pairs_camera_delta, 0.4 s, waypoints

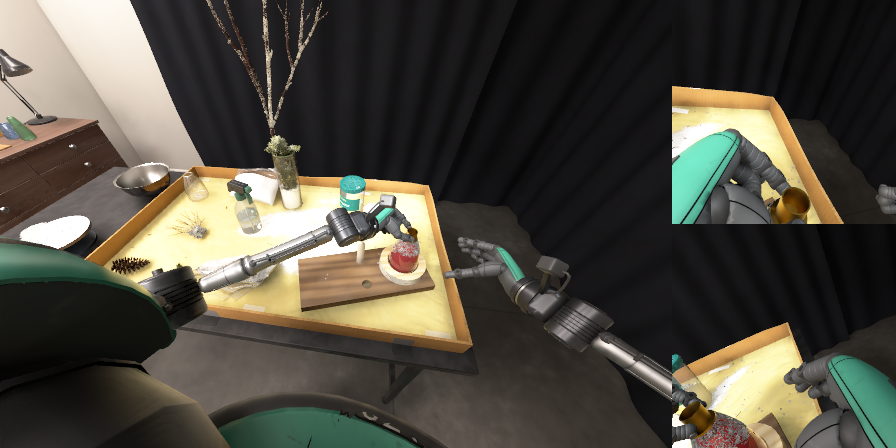R 292 80 540, -70 -1 72, 58 -59 56, 96, tips 15 -13 123, 21 105 124, 4 106 125, -13 107 122, -28 105 102. L 192 23 587, 79 51 35, -16 72 -68, 11, tips 15 -27 124, 15 -63 126, 6 -45 62, -10 -43 55, -22 -42 51. Base. Head 20 44. Camera 591, 0 -72 -70

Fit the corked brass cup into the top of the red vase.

R: position x=+0 y=+0 z=+0 thumb thumb_x=+0 thumb_y=+0 thumb_z=+1 index index_x=+0 index_y=+0 index_z=+0 middle middle_x=+0 middle_y=+0 middle_z=+0 little little_x=+0 little_y=+0 little_z=+0 | L: position x=+0 y=+0 z=+1 rotation rx=-0.1 ry=+0.0 rz=+0.0 grip=+4 thumb thumb_x=+0 thumb_y=+2 thumb_z=+0 index index_x=+0 index_y=-4 index_z=+0 middle middle_x=+0 middle_y=+0 middle_z=+0 ring ring_x=+0 ring_y=+0 ring_z=+0 little little_x=+0 little_y=+0 little_z=+0 | base forward=+0 left=+0 turn_left=+0.0
